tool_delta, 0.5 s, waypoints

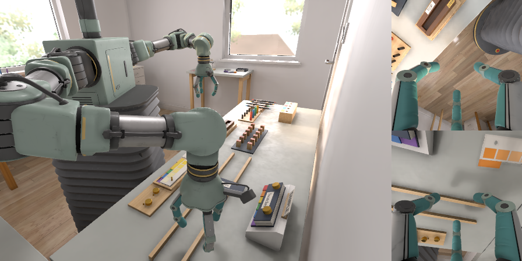R 4 396 332, -2 100 1, -74 -1 -67, 73, tips 0 -44 146, 38 23 147, -39 22 146. L 37 290 1064, 1 100 0, -70 1 -72, 75, tips 0 46 146, 39 -23 146, -39 -23 146. Base. Camera 460, -1 43 90, 100 3 0

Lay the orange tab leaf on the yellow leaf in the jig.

R631567509501501614499t500500500i500500500m499500500 L500500500500500500499t500500500i501500500m499500500 B500500500
